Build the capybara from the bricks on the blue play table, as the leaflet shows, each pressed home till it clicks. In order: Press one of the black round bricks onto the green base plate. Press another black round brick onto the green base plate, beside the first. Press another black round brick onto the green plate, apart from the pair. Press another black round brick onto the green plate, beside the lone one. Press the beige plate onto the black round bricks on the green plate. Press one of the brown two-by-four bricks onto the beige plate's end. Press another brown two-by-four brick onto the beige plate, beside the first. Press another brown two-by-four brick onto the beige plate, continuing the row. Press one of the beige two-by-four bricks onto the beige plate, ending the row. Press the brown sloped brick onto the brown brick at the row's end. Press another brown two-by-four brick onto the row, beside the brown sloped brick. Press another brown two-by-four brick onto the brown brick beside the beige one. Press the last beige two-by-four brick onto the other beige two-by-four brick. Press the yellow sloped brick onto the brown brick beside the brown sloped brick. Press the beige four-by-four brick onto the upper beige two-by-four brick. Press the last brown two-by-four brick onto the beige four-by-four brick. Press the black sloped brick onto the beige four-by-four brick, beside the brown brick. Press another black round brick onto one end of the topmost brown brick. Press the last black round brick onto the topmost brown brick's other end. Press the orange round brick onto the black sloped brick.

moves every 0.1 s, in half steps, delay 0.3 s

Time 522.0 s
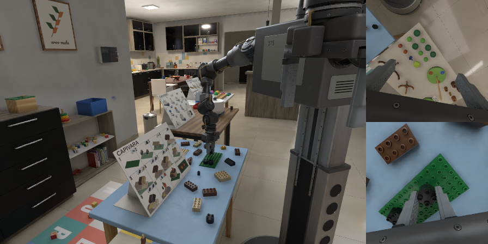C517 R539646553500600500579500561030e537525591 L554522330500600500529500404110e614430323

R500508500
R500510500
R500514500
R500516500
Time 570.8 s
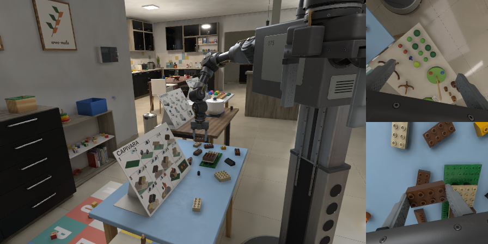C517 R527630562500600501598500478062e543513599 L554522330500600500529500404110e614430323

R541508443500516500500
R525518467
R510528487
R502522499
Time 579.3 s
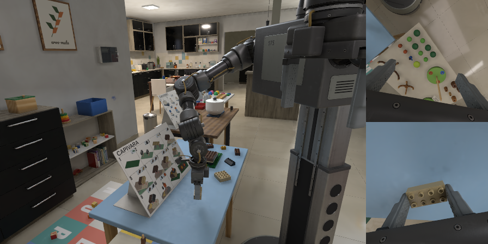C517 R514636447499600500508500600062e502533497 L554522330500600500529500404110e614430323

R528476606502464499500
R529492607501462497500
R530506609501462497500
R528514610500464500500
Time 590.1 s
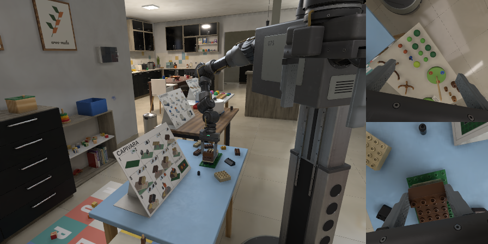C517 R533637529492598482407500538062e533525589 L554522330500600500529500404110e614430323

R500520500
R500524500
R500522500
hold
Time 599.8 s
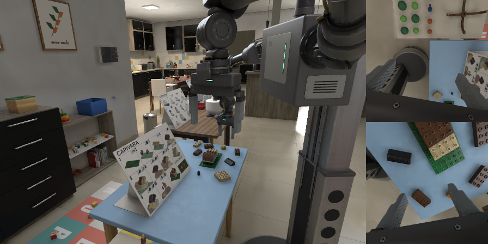C517 R569620558500600500426500568074e580517613 L517542381500600500423500564110e540461330

B499500416
B499500416
B499500416
B499500415
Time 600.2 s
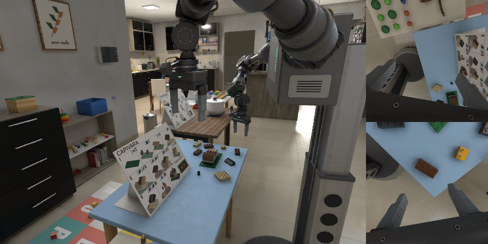C517 R595620568500600500445500583074e619517618 L501542409500600500440500580110e511461355

B500500418
B500500422
B499500425
B499500428
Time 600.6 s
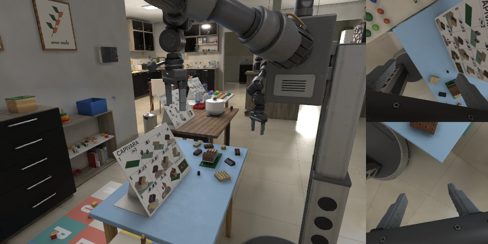C517 R623620572500600500467500595074e659517614 L493542441500600500462500593110e488461386

B500500433
B500500439
B499500445
L499500498 B499500451
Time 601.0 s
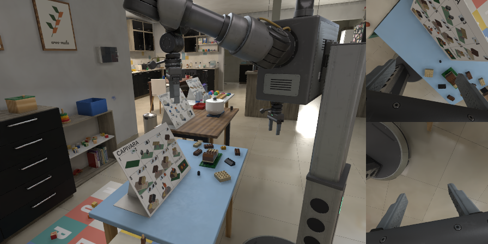C517 R647620569500600500489500599074e691517603 L492542469500600500483500599110e476461416

B500500459
B500500466
R498500501 L499500498 B500500473
B500500481
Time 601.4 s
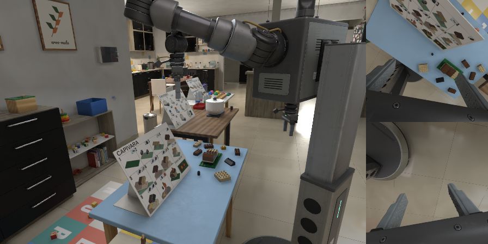C517 R665620564500600500505500600074e712517591 L496542490500600500499500600110e471461438

B500500490
R497500499 L498500496 B503500496
B514500496
B529500491
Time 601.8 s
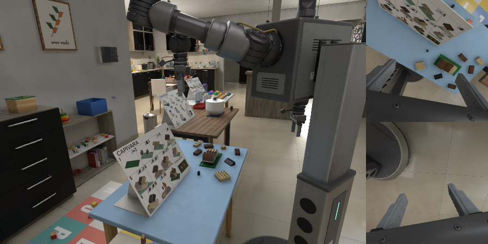C517 R672621561500600500511500599074e719517586 L498542498500600500506500600110e470461446

B543499486
L492506517 B552499482
B556499482
B553499484
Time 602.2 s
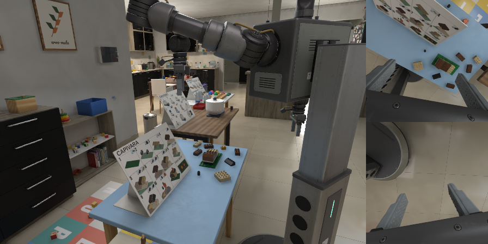C517 R670620565500600501514499599074e717517592 L495541506500600501509500600110e464461460

B543499486
B529500490
hold
R504496494
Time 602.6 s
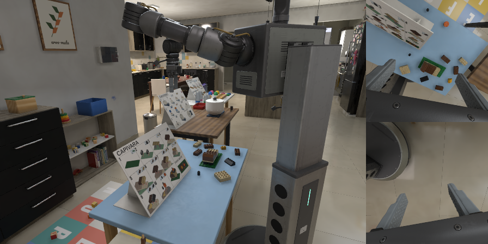C517 R663621584500600499519501598074e713517606 L485542536500600499514501599110e454461487

hold
hold
hold
hold
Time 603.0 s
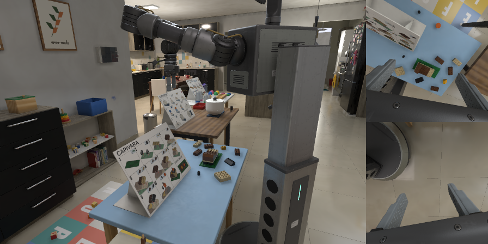C517 R662621587500600499520501598074e712517608 L484542541500600499515501599110e452461490

hold
hold
hold
hold
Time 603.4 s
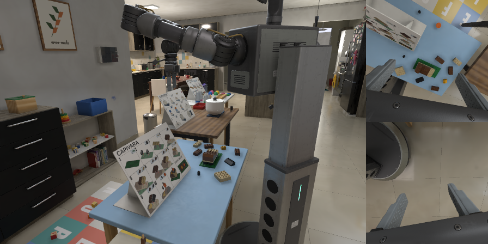C517 R663620587500600500520500598074e712517608 L484542540500600500515500599110e452461490

hold
L514510512500500500473e505492517
L532522519e510492539
L549544527e512506564
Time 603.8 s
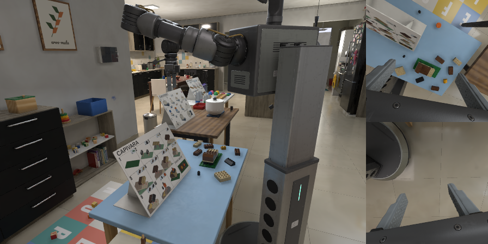C517 R663620587500600500520500598074e712517608 L484542540500600500515500599110e452461490

L560566533e515522585
L565576535
L567578534
L568574532
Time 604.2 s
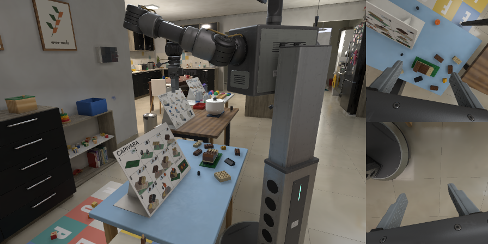C517 R663620587500600500520500598074e712517608 L492548544500600500515500599083e455462503

L572574530
L574572525
L575572522
L577572521e554556586
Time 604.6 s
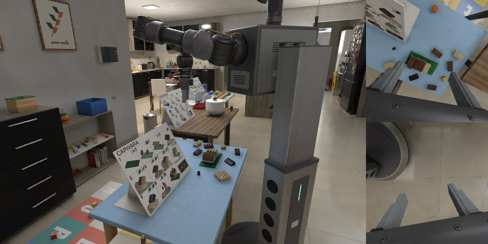C517 R663620587500600500520500598074e712517608 L506565551500600499515501599083e461472524

L578572519e561560581
L576570515e561562572
L576570511e565568566
L577572508e567568558
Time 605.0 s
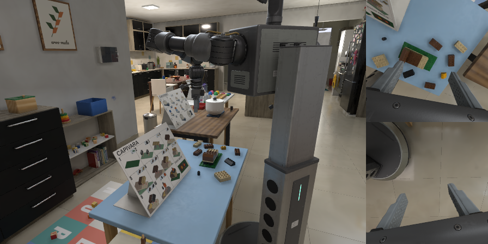C517 R663620587500600500520500598074e712517608 L522580556500600499515501599083e473484543

L577574508e572570552
L578572510
L576570511
L576572509
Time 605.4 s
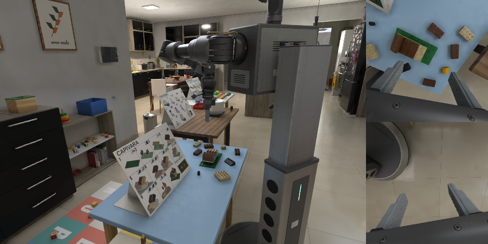C517 R663620587500600500520500598074e712517608 L539596558500600499515501599083e488499556

L574572510
L576572511
L578572510
L578570510
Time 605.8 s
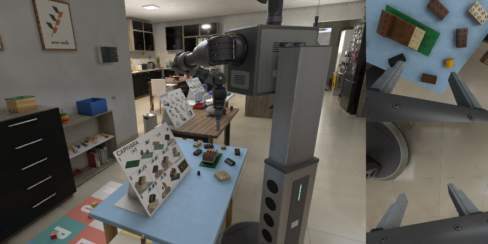C517 R663620587500600500520500598074e712517608 L555611560500600499515501599083e504514562

L577568512502500499500
L572564510e565574483
L562558508e553574477
L539546505e534558477
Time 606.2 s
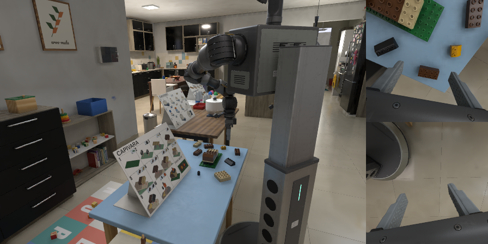C517 R663620587500600500520500598074e712517608 L572627562500600499515501599083e522528563

L522536501e519544479
L507518501e504526485
L502506499
hold
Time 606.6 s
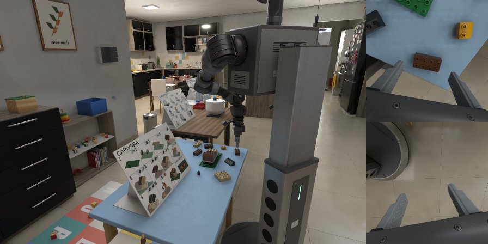C517 R663620587500600500520500598074e712517608 L583638564500600499515501599083e530541558

hold
L498522501
L498542501
L499548498e507534480
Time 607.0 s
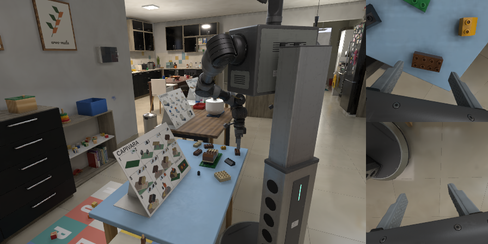C517 R663620587500600500520500598074e712517608 L584640564500600500515500599083e530543557

L497540499e500536476
L497528499
L499516498500498500460
L502508499500500500460
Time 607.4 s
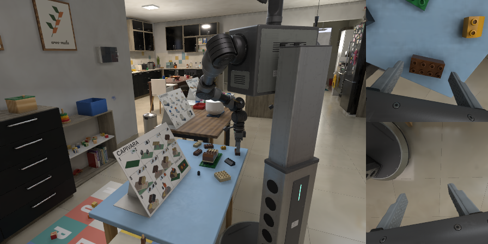C517 R663620587500600500520500598074e712517608 L584648564500600500515500599083e531549553

L502504499500500500460
L500500500502500499460
L500498500502500499460
L498500501500500500490
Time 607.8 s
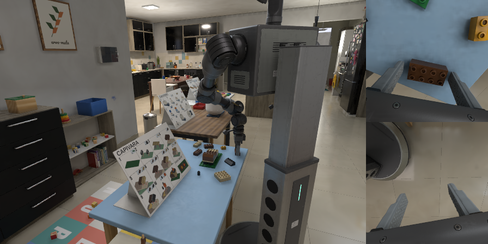C517 R663620587500600500520500598074e712517608 L583651564500600500515500599067e532551552

L500496500500500500490
L500474500500500500490
L497450499500502500500
L485432491500516500500
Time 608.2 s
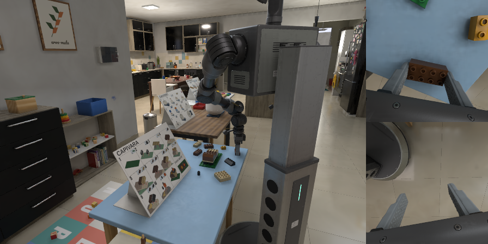C517 R663620587500600500520500598074e712517608 L583651564500600500515500599062e532551552

L468426481498532501500
L453424472498550501500
L442426466498562501500
L436440462498568501500
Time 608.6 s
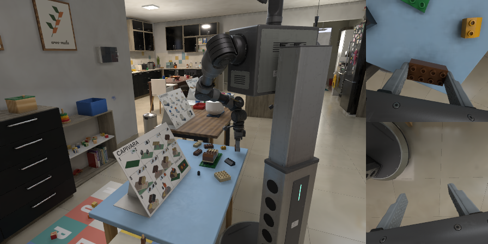C517 R663620587500600500520500598074e712517608 L581640563500600501522499597062e525544556

L435460460498570501500e439452505
L436484462498570501500
L437502464498568501500
L438512462500568500500
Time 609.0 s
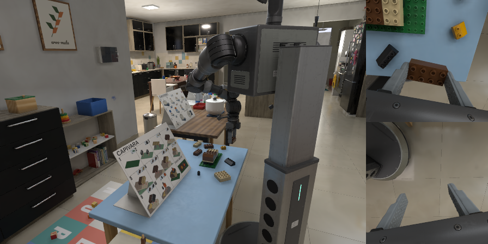C517 R663620587500600500520500598074e712517608 L569626556500600500562500578062e512533558

L438514462500568500500
L436506462500568500500
L436500462500568500500
L438500463500568500500
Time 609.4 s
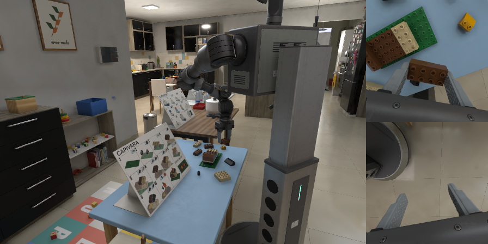C517 R663620587500600500520500598074e712517608 L556626548500600500593500538062e500530554

L444504465498564501500e438502457
L450504469498556501500e443506455
L459506476500544500500
L477516486500526500500
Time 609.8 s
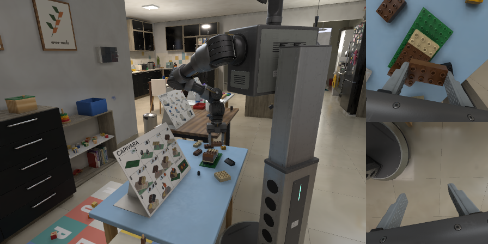C517 R663620587500600500520500598074e712517608 L543627540500600500599500489062e487529547

L491528493500510500500
L497522499
hold
hold
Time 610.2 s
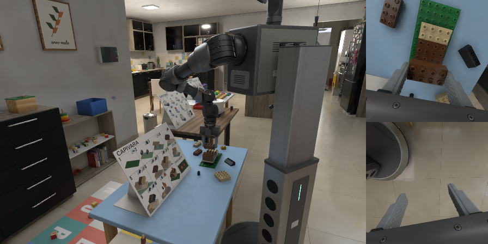C517 R663620587500600500520500598074e712517608 L536630536500600500593500463062e481531541

hold
L504504500
L507508501
L505512502
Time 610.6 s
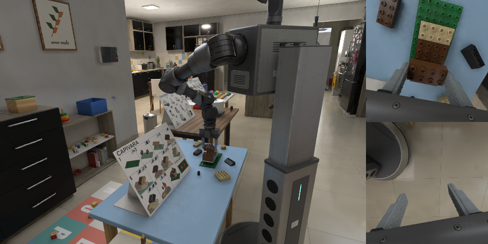C517 R663620587500600500520500598074e712517608 L536632536500600500593500463062e481532540

L500516500e497522484
L498520496e492528477
L498520494e494526476
L499516498
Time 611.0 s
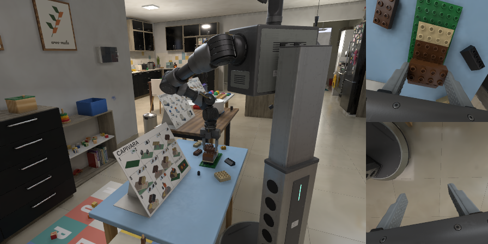C517 R663620587500600500520500598074e712517608 L537634537500600500593500463062e482535539

L499512498
L500512500
L500512500
L500516500
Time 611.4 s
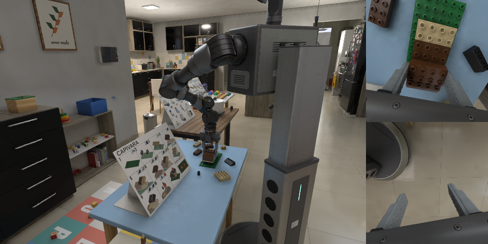C517 R663620587500600500520500598074e712517608 L536637536500600500593500463062e481538536

L500520500
L500522500
L500522500
hold
